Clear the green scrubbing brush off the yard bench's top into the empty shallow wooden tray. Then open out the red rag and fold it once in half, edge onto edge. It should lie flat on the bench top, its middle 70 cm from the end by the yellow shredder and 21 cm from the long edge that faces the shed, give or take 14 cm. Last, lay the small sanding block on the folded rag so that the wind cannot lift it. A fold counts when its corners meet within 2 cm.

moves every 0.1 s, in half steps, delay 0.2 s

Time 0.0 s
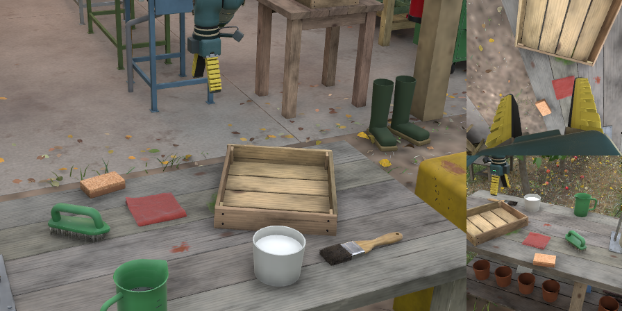C527 R488667688500600500541500409092e493632759

hold
B503500500
B511500500
B522500500
B533500500
B543500500
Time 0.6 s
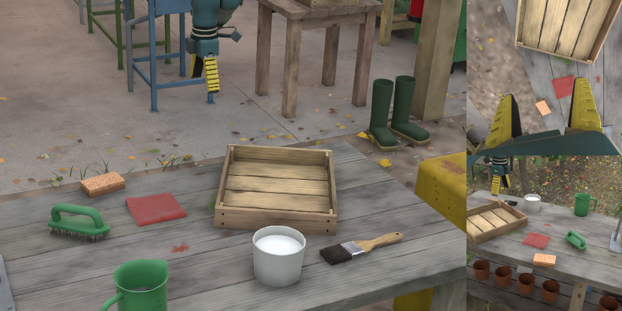C527 R484667687500600500541500409092e489632757

B551499500
B558499500
B563500500
B566500500
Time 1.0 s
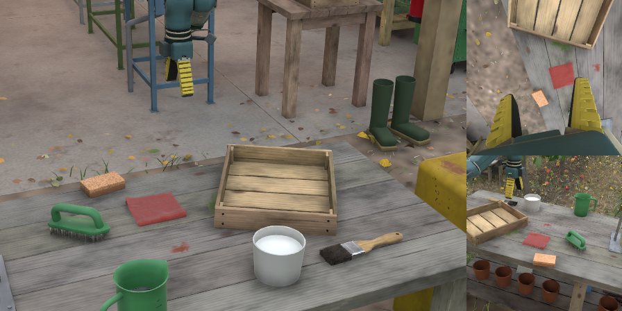C527 R467667679500600500541500409092e475632752

B567499499
B566499499
B563500500
B559500500
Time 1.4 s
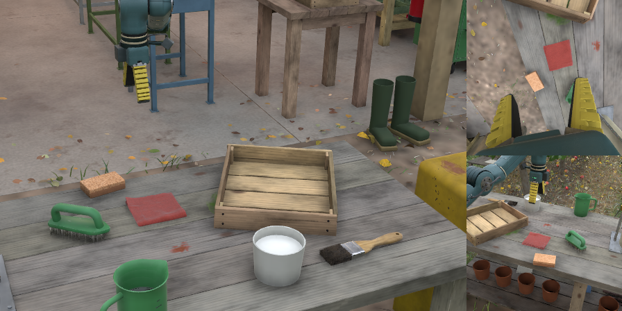C527 R437667666500600500541500409092e443632737

B553500500
B545500500
B536499500
B527499500
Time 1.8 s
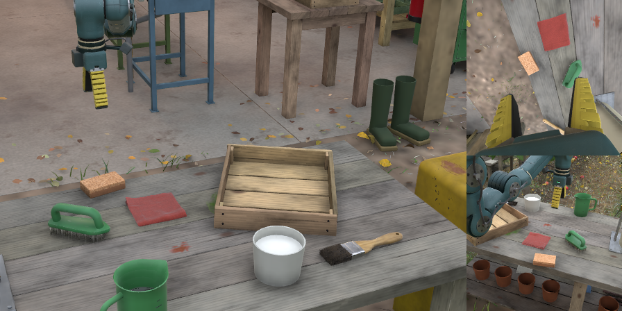C527 R416667656500600500541500409092e421632727

B516500500
hold
hold
hold
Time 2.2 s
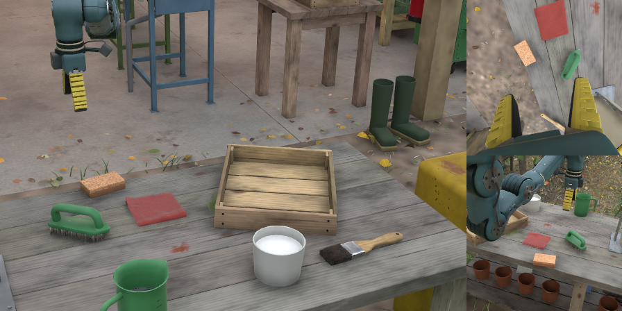C527 R409667653500600500541500409092e414632724

hold
hold
R502500488500506500500
R505500470500514500493
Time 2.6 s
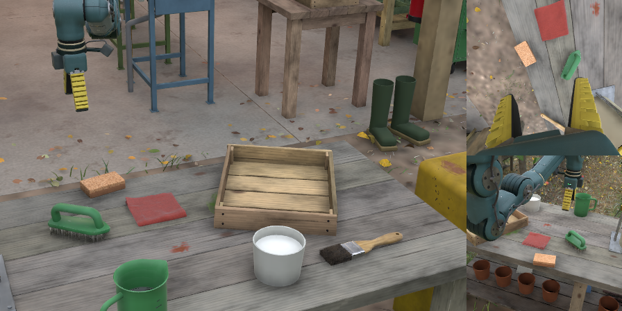C527 R409667654500600500541500409092e414632725

R508502445498524499500
R511502427496534499485
R514502407496544499500
R518502393496550499492
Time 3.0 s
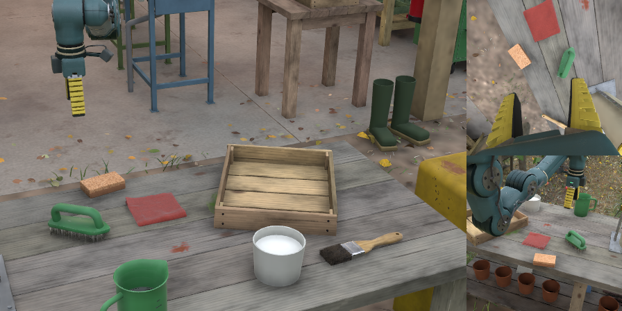C527 R411668643500600500525500403079e416629715

R518502398496548500500
R514502413494540500500
R510502440494528500500
R504500461496518499500
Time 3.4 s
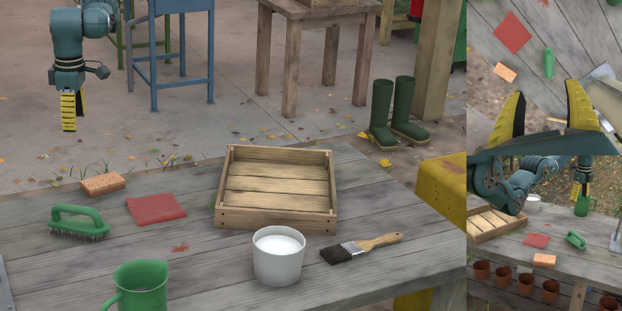C527 R414668622500600498491498400071e419618698

R503502480498510499500
R501500492498504499497
Re502550501
hold
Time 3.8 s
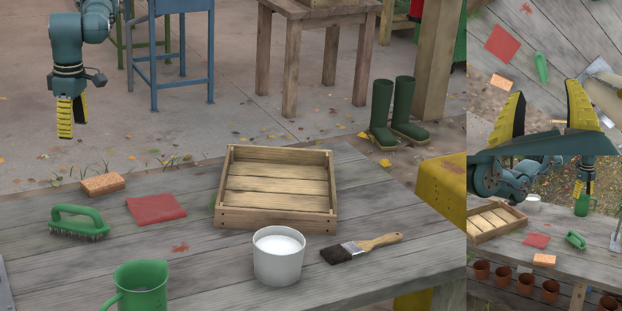C527 R415668617500600497483497402071e419614693

hold
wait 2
R500508500e500508500
R500520500e500522500
R500534500e500536500
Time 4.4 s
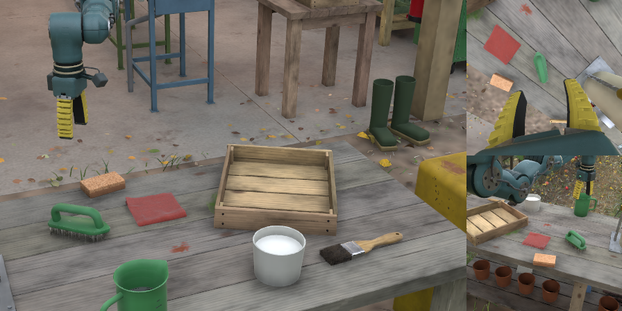C527 R415669617501600497483497402069e419615694

R500544500e500544500
R500552500e499550502
R500556500e499550502
R500548500e499546502
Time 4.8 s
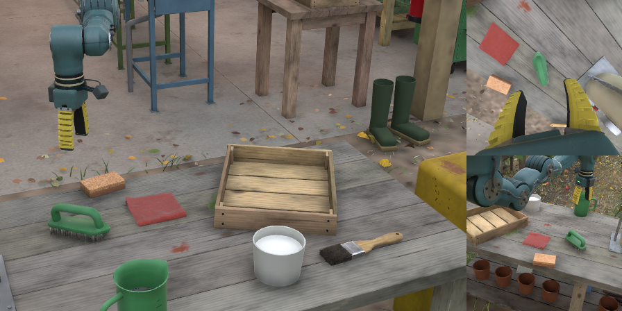C527 R415678617501600497483497402069e419624694

R500542500e499542502
R500540500e499540502
R500536500e500536500
R500532500e500534500
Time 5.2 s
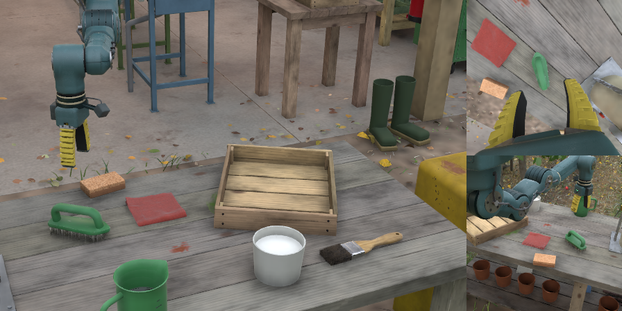C527 R415688617501600497483497402069e419634694

R501532498e500534500
R500536500e500536500
R500534500e499534502
R500532500e499532502
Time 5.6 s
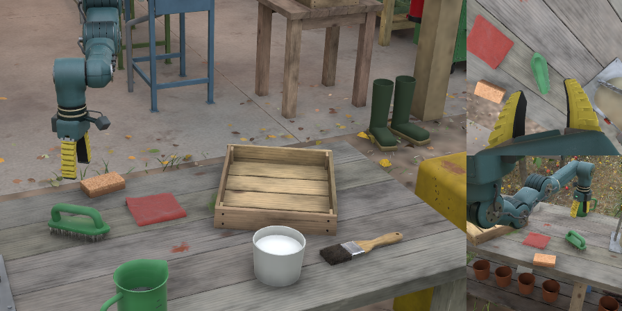C527 R415695617501600497483497402069e419639694

R500530500e500532500
R500524500e500528500
Re500518500
hold
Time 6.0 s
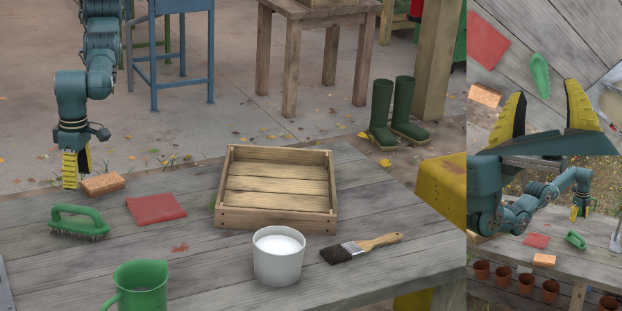C527 R415702617501600497483497402069e419648694

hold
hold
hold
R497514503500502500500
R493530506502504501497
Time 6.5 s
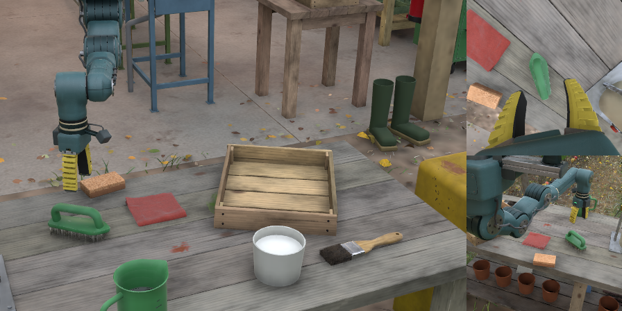C527 R415702617501600497483497402069e419649694

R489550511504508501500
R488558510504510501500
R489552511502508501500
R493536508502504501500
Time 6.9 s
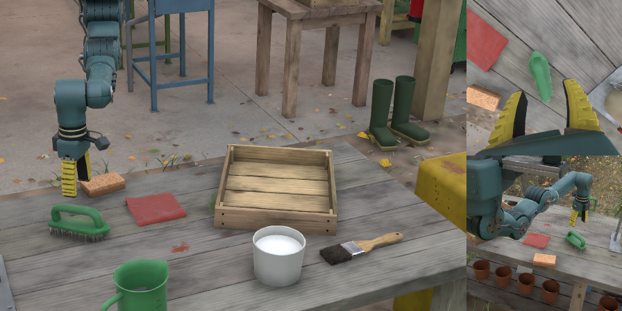C527 R413710619500600499478499402067e418654694

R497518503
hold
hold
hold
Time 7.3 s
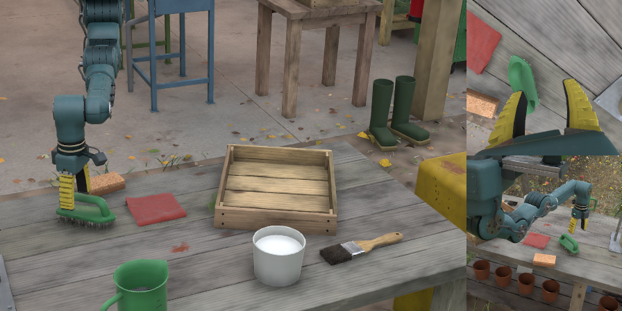C527 R412717620499600500476500403067e418657695

R502500511500502500500
R505500526500504500500
R508502546501506498500
R508500557501506498500
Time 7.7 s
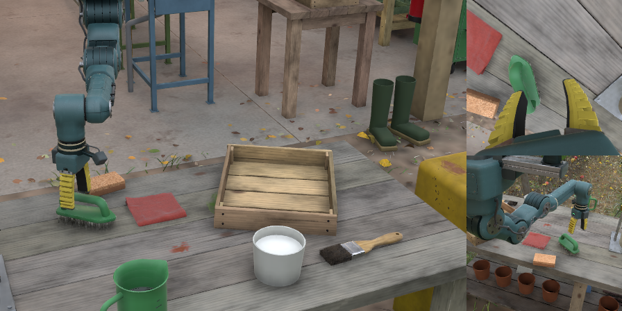C527 R412716622499600499474499403067e418659697

R507500550502506501500
R506500534
R502500516
hold
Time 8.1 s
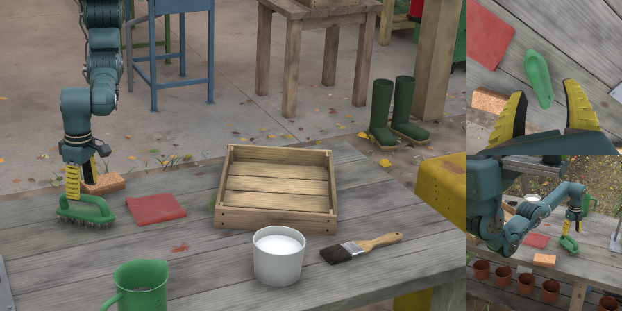C527 R414716632500600499471499404067e418665707

Re501542496
Re501540496
hold
hold
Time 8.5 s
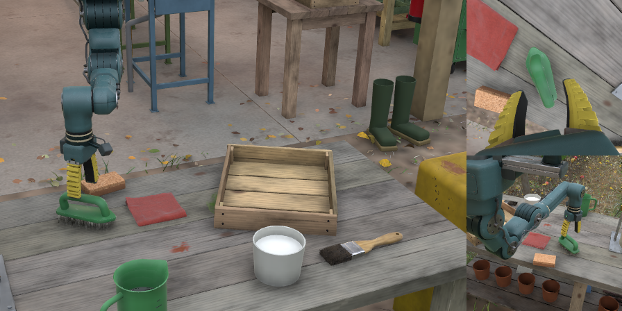C527 R414716633500600500471500404067e418665707

R500508500500500500496
R499518502500498500490
R499528502
R499534502498496499496
R499530502498496499500
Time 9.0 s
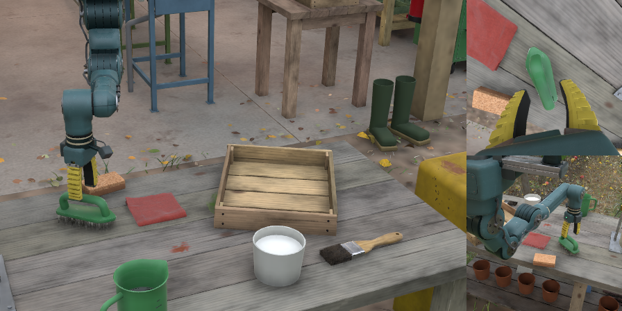C527 R414720633500600500471500404057e418667708

R499522502
R498510499
hold
R500500500
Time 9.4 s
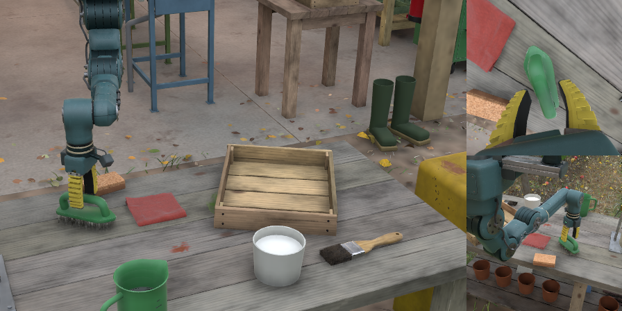C527 R414725634500600500473500404054e417669709

R502500501500500500460
R500500500500500500460
R500500500500500500460
R500500500500500500460
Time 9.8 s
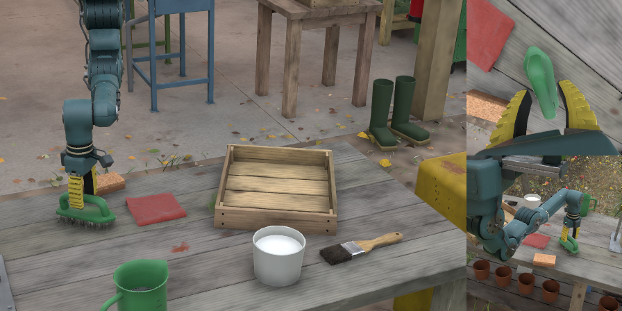C527 R414725634500600500473499404041e417669709

hold
hold
hold
hold
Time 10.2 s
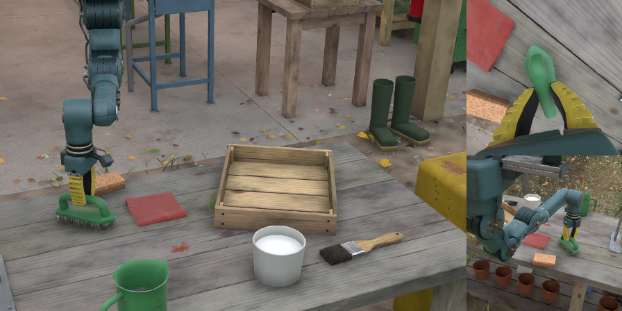C527 R414724634500600499473499404021e417669709

R500496500
R500484500
R502464501
R506446502
R511436504
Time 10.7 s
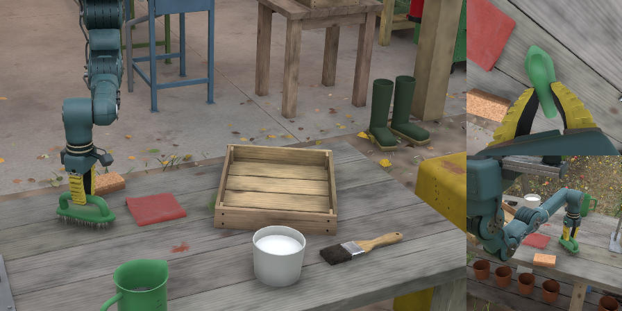C527 R414722634500600500473500404021e418668709

R515434506
R515446506
R511464504
R504482501
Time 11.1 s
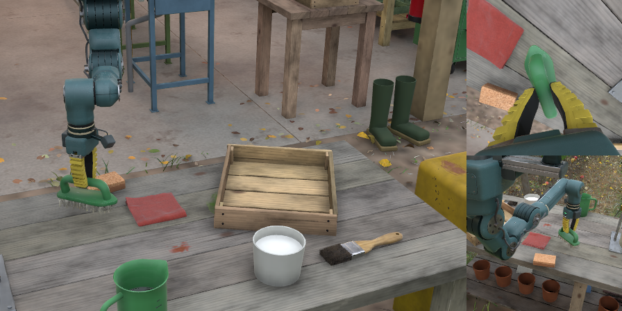C527 R416709635500600499473499404021e419664709

R500494500
hold
hold
R513500505500498500500
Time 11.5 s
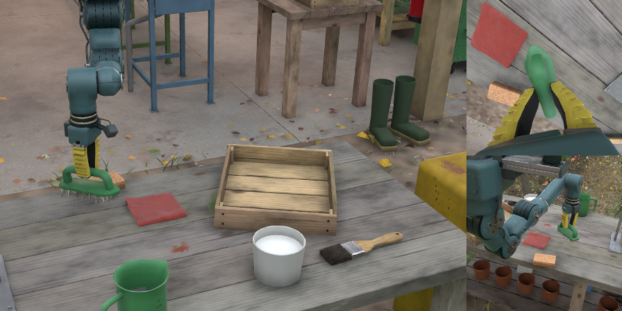C527 R417706635500600500473500404021e419663709

R531500514500496500500
R556498526500492500500
R576498536500490500500
R593498542502488501500
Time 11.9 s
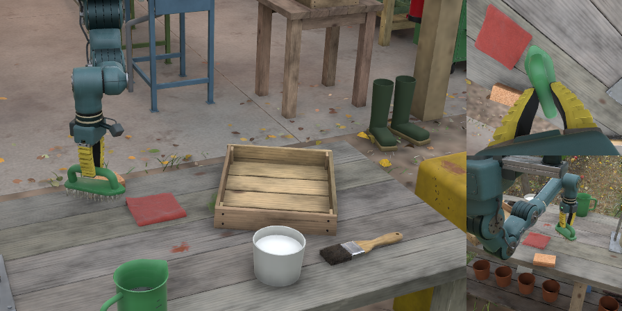C527 R424705638500600499476499403021e422664711

R604498547502488501500
R610496549501488498500
R609496551501486498500
R607498550501486498500
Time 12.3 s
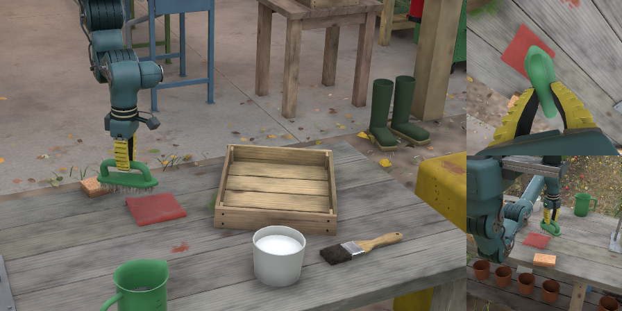C527 R445705648499600499485499401021e430666719

R609498551501486498500
R609496551500486500500
R609496551500486500500
R610496549501486498500
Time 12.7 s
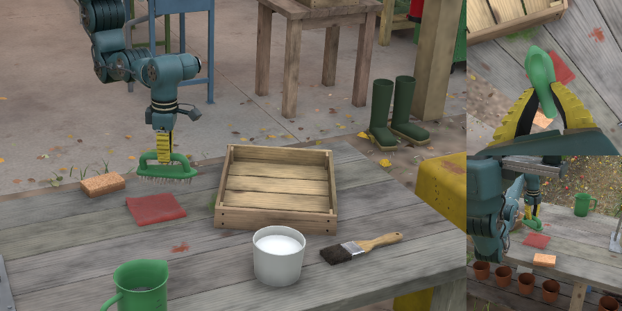C527 R466705658500600499494499400021e437667723

R608498548501488498500
R608498548501488498500
R609496551501486498500
R609496551501486498500
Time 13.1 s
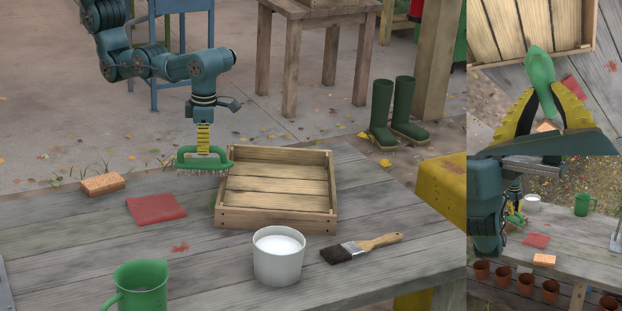C527 R493704670499600500505500400021e450664728

R608498548500486500500
R606502547500486500500
R601510545499488497500
R586530539499492497500
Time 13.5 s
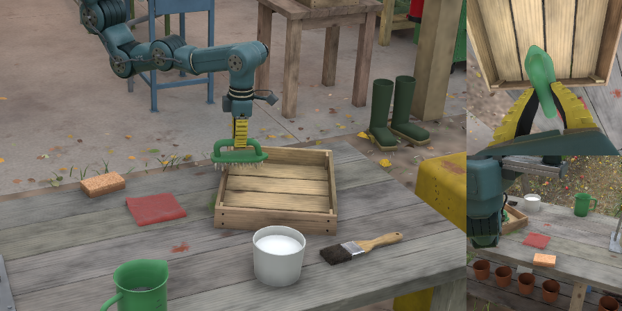C527 R516704680499600500516500401021e463658731

R570548531501494498500
R548558521
R531560510
R514552503
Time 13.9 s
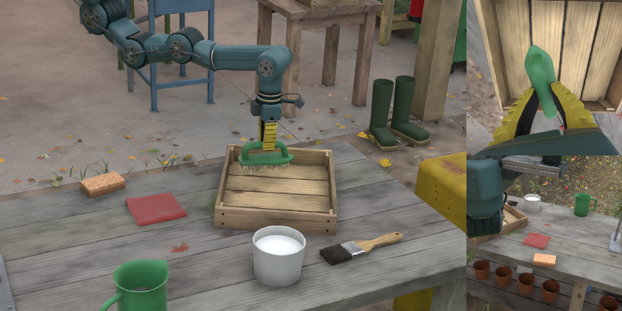C527 R532713688499600500521500402021e473655734

R506536500
R503520499
R499514497500500500535
R499506497
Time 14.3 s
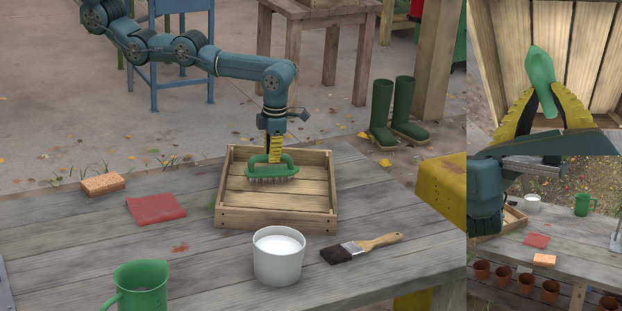C527 R534721689500600500521500402021e475658734

Re495534502
Re495534502
hold
hold
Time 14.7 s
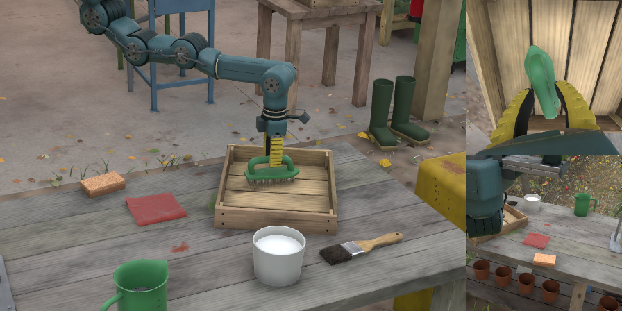C527 R534722688500600500521500402051e474661734

hold
hold
R500488500
R498474499500500500503
R491458495
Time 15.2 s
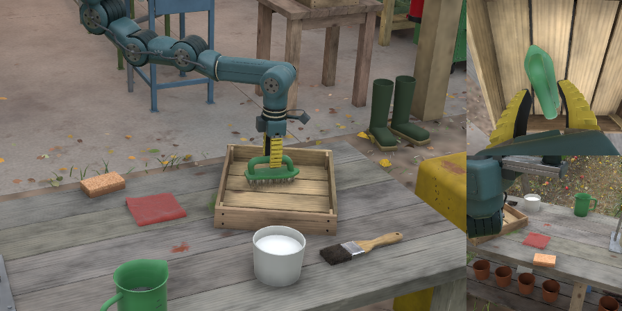C527 R534722688500600500521500402051e474661734

R478452490500498500505
R458456475500496500500
R435470464500494500500
R412486451500492500500
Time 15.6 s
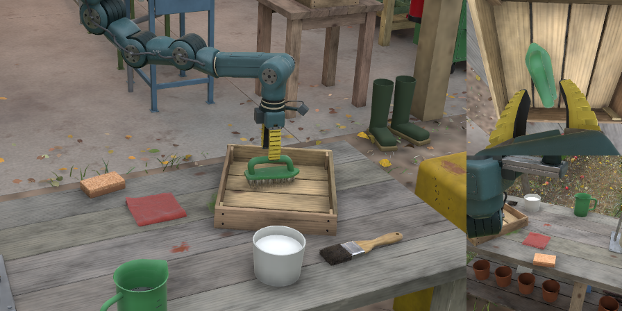C527 R531713687500600500522500402057e471661733

R399496444499490502500
R394502440501488503500
R392502441501490503500
R392502441499490502500
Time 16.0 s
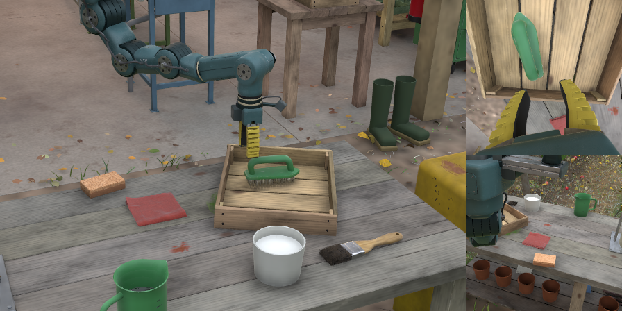C527 R511710676500600499528499404057e459669729

R394504440500490500503
R394504440500490500500
R394506440501490503500
R399514444501492503500
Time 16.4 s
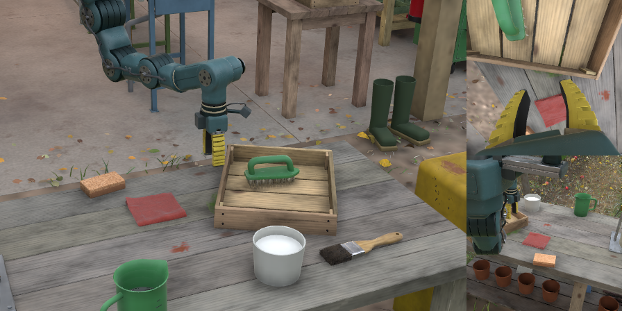C527 R491710665501600500534499406058e450672725

R409522448499494502500
R420530456
R433534463
R452528473
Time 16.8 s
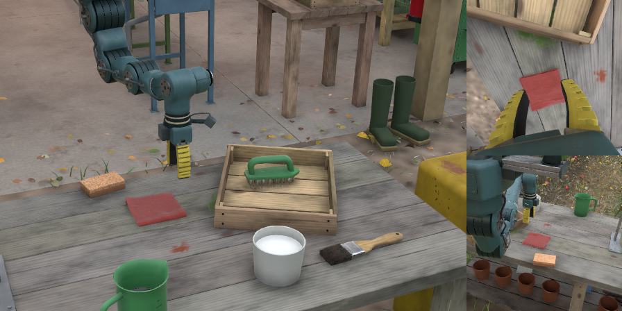C527 R467714651500600500541500409061e439676718

R472518483
R488510493
hold
hold
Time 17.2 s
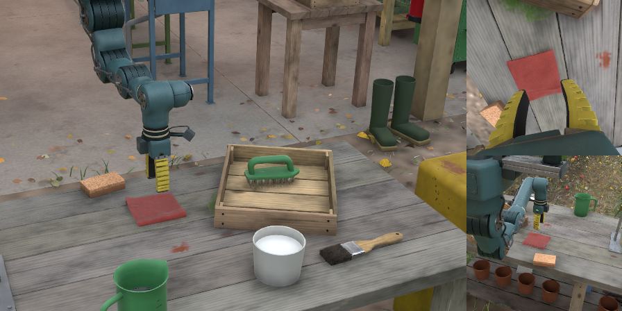C527 R458719646500600500541500409061e436677716

hold
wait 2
R502500501
hold
hold
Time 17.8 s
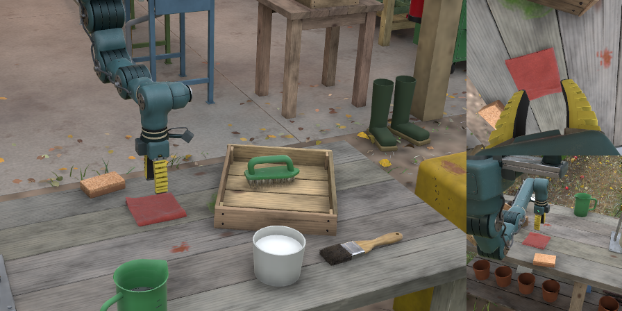C527 R458719646500600500540500409061e436677716

hold
R499512504500500500497
R499526508
R498548516500500500493
R496562522500500500492
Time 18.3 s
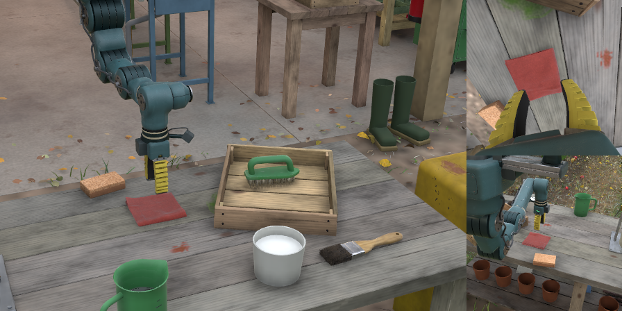C527 R458720646500600499540500409061e436678717

R496566522
R498558516
R498544510
R498532506
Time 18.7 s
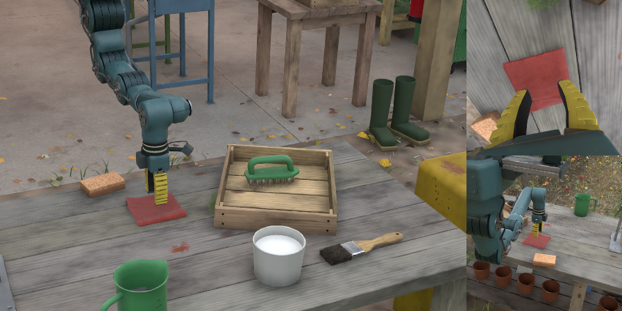C527 R457734651500600500541500409052e434686722

R499518502
R500510500
hold
R500504500
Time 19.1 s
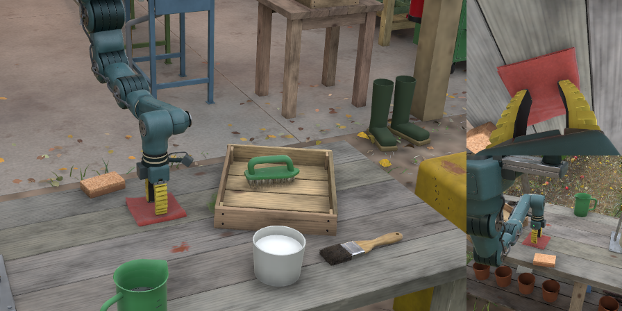C527 R457740652500600500540500409052e433687723

hold
hold
R499502508
R500502517
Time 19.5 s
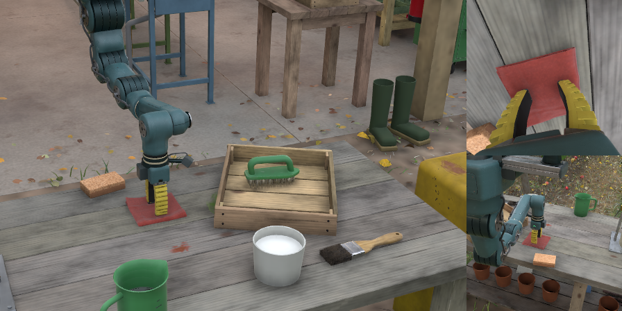C527 R457740652500600500540500409052e433687723

R500502532
R500502545
R498502555
R499502558
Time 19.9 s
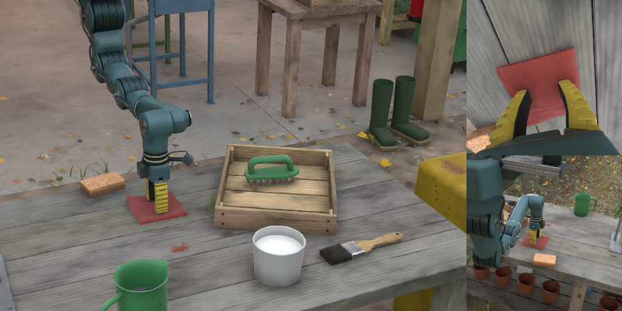C527 R457740655500600499540500409051e432689726

R498502555
R500502551
R499502540
R500502528
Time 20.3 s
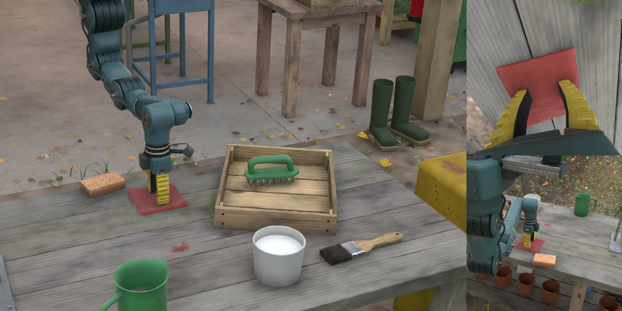C527 R457740668500600499540499409051e428694737

R499502513
hold
hold
R499494502
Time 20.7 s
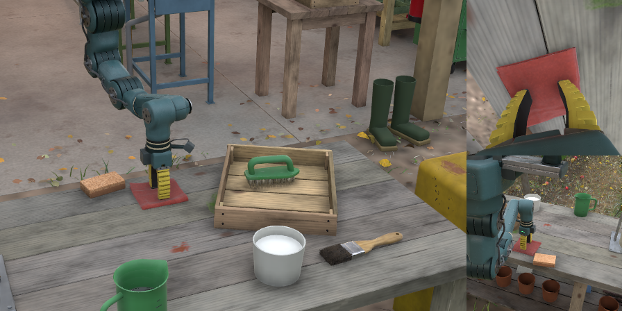C527 R457740672500600499540499409051e427695740

R498484506500500500500
R491476518494500498500
R483476532491500495500
R474490546490502494500
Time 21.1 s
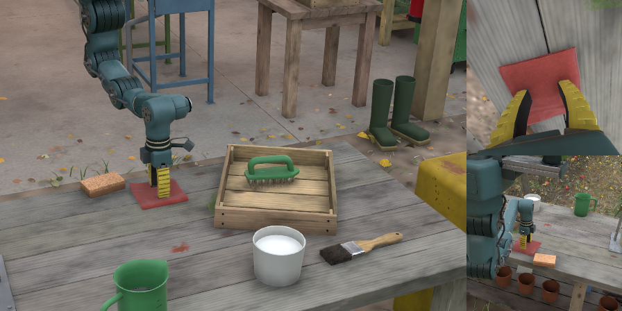C527 R456737673500600499540499409052e426695742

R474504546487502495500
R484516530491500496500
R492524514
R499520502
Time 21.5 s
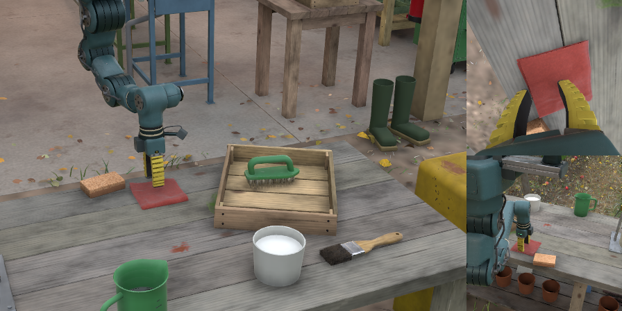C527 R451736682504599490540489409052e417699754

R500516500
hold
hold
R501504498513500505500
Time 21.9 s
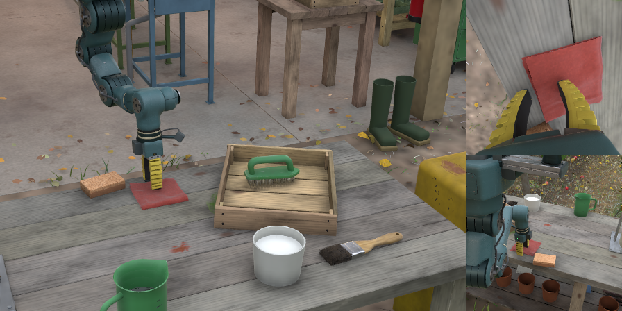C527 R451740683504599490540489409052e417699754

R501502498524500511493
R503498493518500509500
R503500493507500503485
R502502494
